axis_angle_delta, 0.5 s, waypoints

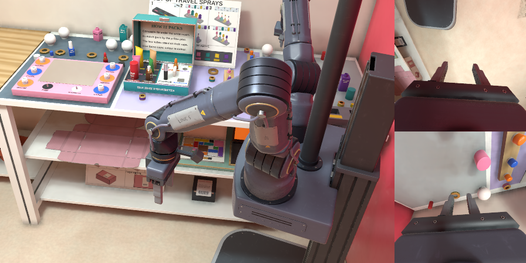R 190 -778 898, 1 -43 -90, 100 1 0, 30. L 310 311 927, 0 0 -100, 0 100 0, 60. Base. Camera -24 1056 1749, 25 -75 -61, -94 -35 5

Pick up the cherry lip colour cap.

right position: -14.8 -14.2 -2.6; rotation: -0.88 0.01 -0.47 10.7
left position: 0.0 0.0 0.0
base: 0.0 0.0 0.0
